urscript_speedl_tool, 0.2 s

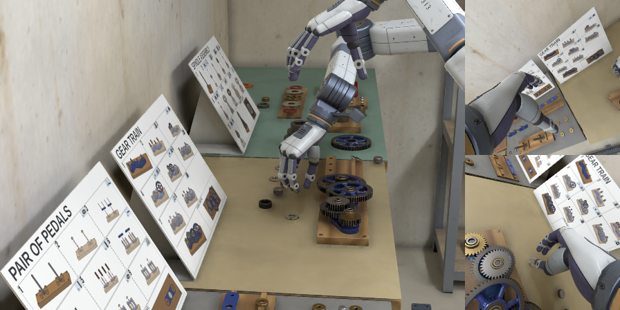R 141 640 1611, 0 100 1, -87 0 -49, 16, tips 15 31 124, 24 62 125, 6 63 125, -10 40 66, -22 39 60. L 160 310 1304, 0 100 0, 99 0 -14, 96, tips 15 12 123, 21 -106 124, 4 -106 125, -13 -107 122, -28 -104 102. Base. Camera 727, -1 33 94, 100 2 0

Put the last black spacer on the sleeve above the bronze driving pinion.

speedl(in_tool([-0.032, 0.007, -0.001, 0.00, 0.00, 0.05]), a=5) # right
rq_move(171) # right
set_thumb([0.000, -0.056, -0.002]) # right
set_index([0.000, 0.054, 0.000]) # right
set_middle([0.001, 0.050, -0.003]) # right
set_ring([0.000, 0.000, 0.000]) # right
set_little([0.000, 0.000, 0.000]) # right
speedl(in_tool([0.000, 0.000, 0.000, 0.00, 0.00, 0.00]), a=5) # left
rq_move(0) # left
set_thumb([0.000, 0.000, 0.000]) # left
set_index([0.000, 0.000, 0.000]) # left
set_middle([0.000, 0.000, 0.000]) # left
set_ring([0.000, 0.000, 0.000]) # left
set_little([0.000, 0.000, 0.000]) # left
set_base([0.000, 0.000, 0.00])
